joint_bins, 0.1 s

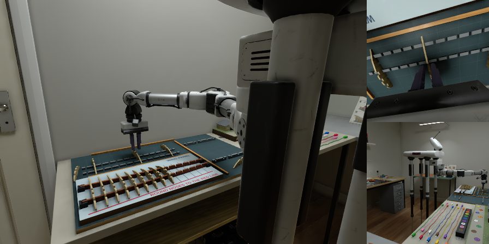R joints 30 92 -89 79 -88 91 50, 831 103 67, 0 0 -100, 0 100 0, 16. Torso joints 642. Base. Camera -5 346 388, 84 -49 -24, -51 -86 0

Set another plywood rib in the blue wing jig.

128 127 128 128 128 127 128 37 128 128 128 128
